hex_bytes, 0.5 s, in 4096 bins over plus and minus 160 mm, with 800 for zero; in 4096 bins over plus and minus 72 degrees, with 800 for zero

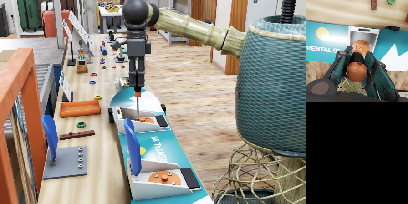R -53 371 1066, 0 100 0, -1 0 100, 31. Base. Camera 600, 0 39 92, 100 0 0

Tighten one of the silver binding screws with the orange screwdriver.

80580F86A800800800CF2800800800
